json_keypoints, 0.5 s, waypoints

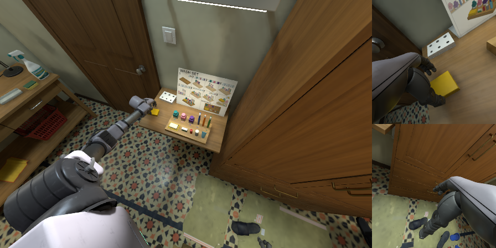R 270 -330 84, 0 0 -100, 100 0 0, 96, tips 15 -12 123, 26 105 124, 5 106 125, -16 106 122, -40 102 103. L 442 666 50, 0 -1 -100, -85 -53 0, 69, tips 15 -5 125, 24 -89 125, 5 -88 125, -11 -40 66, -27 -37 59. Base. Head 45 60. Camera 207 47 856, 35 36 -87, 71 -70 0
{"right": {"points": [269.7, -330.3, 203.5, 211.8, -330.3, 83.5, 327.8, -330.3, 83.6], "thumb": [15.0, -12.1, 123.1], "index": [25.9, 105.5, 124.4], "middle": [5.0, 106.4, 125.3], "ring": [-16.1, 106.2, 121.7], "little": [-39.7, 102.0, 103.2]}, "left": {"points": [441.4, 667.0, 170.0, 404.2, 642.9, 50.0, 479.4, 689.6, 50.0], "thumb": [14.7, -4.9, 124.5], "index": [24.3, -88.5, 125.3], "middle": [5.0, -88.3, 125.2], "ring": [-11.3, -40.2, 65.7], "little": [-27.0, -37.5, 59.1]}, "base": [0.0, 0.0, 0.000], "head": [0.790, 1.045]}

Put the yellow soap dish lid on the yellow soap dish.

{"right": {"points": [269.7, -330.0, 203.4, 211.8, -329.8, 83.4, 327.8, -329.9, 83.5], "thumb": [15.0, -12.0, 123.1], "index": [25.9, 105.4, 124.4], "ring": [-16.1, 106.2, 121.8]}, "left": {"points": [442.8, 667.0, 146.0, 404.8, 643.6, 26.2, 480.1, 689.4, 25.8], "thumb": [14.9, -5.2, 124.5], "index": [24.4, -88.4, 125.3], "middle": [5.0, -87.4, 125.2], "ring": [-11.5, -40.2, 65.8], "little": [-27.1, -37.5, 59.2]}}
